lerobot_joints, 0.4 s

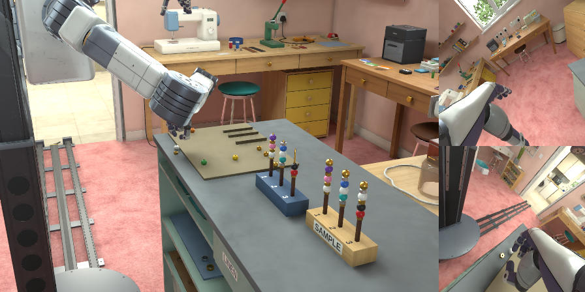R joints 51 50 -78 115 89 -59 -54, 361 -101 56, 1 0 -100, -32 95 0, 10, tips 17 29 106, 18 65 108, 6 43 74, -10 40 67, -21 39 60. L joints 79 74 -51 117 69 -96 52, 500 375 385, 0 0 -100, -96 -29 0, 96, tips 15 12 123, 21 -106 124, 4 -106 125, -13 -107 122, -28 -104 102. Torso joints 761. Base. Camera -22 -1452 591, 33 87 -37, 93 -36 0
{"right_j1.pos": 51.0, "right_j2.pos": 50.0, "right_j3.pos": -78.4, "right_j4.pos": 115.1, "right_j5.pos": 89.0, "right_j6.pos": -58.6, "right_j7.pos": -54.4, "right_grip.pos": 11, "right_thumb_x.pos": 17.3, "right_thumb_y.pos": 28.7, "right_thumb_z.pos": 106.1, "right_index_x.pos": 17.6, "right_index_y.pos": 65.0, "right_index_z.pos": 107.7, "right_middle_x.pos": 6.2, "right_middle_y.pos": 43.2, "right_middle_z.pos": 74.5, "right_ring_x.pos": -9.8, "right_ring_y.pos": 40.0, "right_ring_z.pos": 66.5, "right_little_x.pos": -21.5, "right_little_y.pos": 39.1, "right_little_z.pos": 60.1, "left_j1.pos": 79.4, "left_j2.pos": 73.6, "left_j3.pos": -51.3, "left_j4.pos": 117.1, "left_j5.pos": 68.8, "left_j6.pos": -96.0, "left_j7.pos": 52.4, "left_grip.pos": 100, "left_thumb_x.pos": 15.0, "left_thumb_y.pos": 12.0, "left_thumb_z.pos": 123.1, "left_index_x.pos": 21.1, "left_index_y.pos": -105.7, "left_index_z.pos": 124.2, "left_middle_x.pos": 4.0, "left_middle_y.pos": -106.2, "left_middle_z.pos": 125.3, "left_ring_x.pos": -12.6, "left_ring_y.pos": -106.9, "left_ring_z.pos": 121.5, "left_little_x.pos": -28.2, "left_little_y.pos": -104.4, "left_little_z.pos": 102.2, "t1.pos": 761.1, "forward.pos": 0.0, "left.pos": 0.0, "turn_left.pos": 0.0}

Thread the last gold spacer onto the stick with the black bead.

{"right_j1.pos": 48.5, "right_j2.pos": 45.5, "right_j3.pos": -80.5, "right_j4.pos": 110.2, "right_j5.pos": 87.3, "right_j6.pos": -58.1, "right_j7.pos": -59.5, "right_grip.pos": 11, "right_thumb_x.pos": 17.4, "right_thumb_y.pos": 29.2, "right_thumb_z.pos": 106.4, "right_index_x.pos": 17.2, "right_index_y.pos": 65.1, "right_index_z.pos": 107.3, "right_middle_x.pos": 5.8, "right_middle_y.pos": 43.6, "right_middle_z.pos": 74.1, "right_ring_x.pos": -9.8, "right_ring_y.pos": 40.0, "right_ring_z.pos": 66.6, "right_little_x.pos": -21.3, "right_little_y.pos": 39.1, "right_little_z.pos": 60.2, "left_j1.pos": 79.4, "left_j2.pos": 73.6, "left_j3.pos": -51.3, "left_j4.pos": 117.1, "left_j5.pos": 68.9, "left_j6.pos": -95.9, "left_j7.pos": 52.4, "left_grip.pos": 100, "left_thumb_x.pos": 15.0, "left_thumb_y.pos": 12.0, "left_thumb_z.pos": 123.1, "left_index_x.pos": 21.1, "left_index_y.pos": -105.6, "left_index_z.pos": 124.2, "left_middle_x.pos": 4.0, "left_middle_y.pos": -106.2, "left_middle_z.pos": 125.3, "left_ring_x.pos": -12.6, "left_ring_y.pos": -106.9, "left_ring_z.pos": 121.5, "left_little_x.pos": -28.2, "left_little_y.pos": -104.4, "left_little_z.pos": 102.2, "t1.pos": 761.2, "forward.pos": 0.0, "left.pos": 0.1, "turn_left.pos": 0.0}
